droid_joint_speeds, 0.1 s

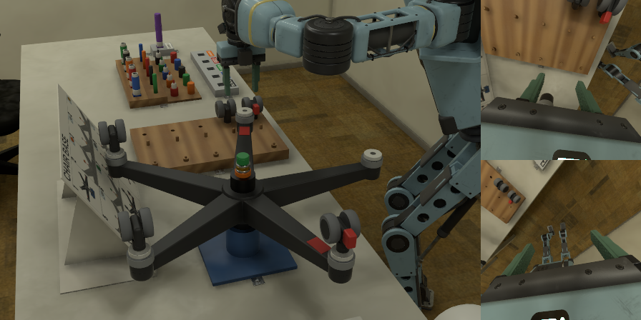R joints 140 35 -73 101 -60 115 -103, 402 -159 455, 0 0 -100, 0 -100 0, 110. L joints 113 51 -89 98 90 -91 -12, 520 287 177, -1 1 -100, -86 -52 1, 61. Torso joints 431. Base. Camera 168 1633 803, 22 -83 -52, -97 -25 0

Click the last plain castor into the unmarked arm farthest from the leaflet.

[0.00, 0.00, 0.00, 0.00, 0.00, 0.00, 0.00, 0.00, -0.21, -0.62, -0.04, -0.50, -0.17, 0.17, 0.12, 0.44, 0.000, 0.000, 0.000, 0.00]
